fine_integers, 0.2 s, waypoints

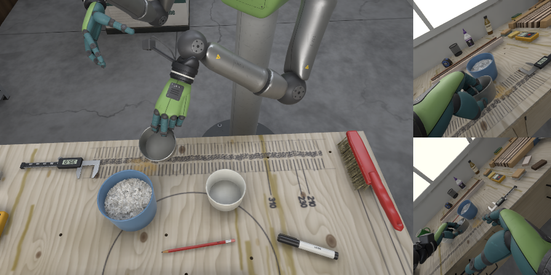R 528 -114 222, -9 92 -38, 96 -1 -26, 96, tips 15 -12 123, 21 106 124, 4 106 125, -13 107 122, -28 104 102. L 593 109 108, 25 -16 -95, -87 -48 -15, 0, tips 17 -45 120, 22 -59 125, 1 -55 123, -10 -41 57, -21 -41 52. Camera 852 516 696, -43 -40 -81, -66 75 -3
52780,-11381,22232,-15731,-12998,-7623,9600,1492,-1201,12307,2112,10563,12425,393,10631,12533,-1256,10666,12163,-2814,10435,10223,59317,10860,10810,26571,-16058,4741,0,1696,-4538,12001,2238,-5894,12458,116,-5505,12296,-951,-4098,5696,-2135,-4073,5182

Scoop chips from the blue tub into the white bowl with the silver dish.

52789,-11379,22245,-15728,-12993,-7629,9600,1492,-1200,12307,2112,10562,12425,393,10631,12533,-1256,10666,12164,-2814,10435,10224,65055,11888,15810,26743,-12302,3539,0,1938,-6942,10658,2049,-4069,11683,468,-4182,11554,-1030,-4274,5573,-2098,-4074,5171
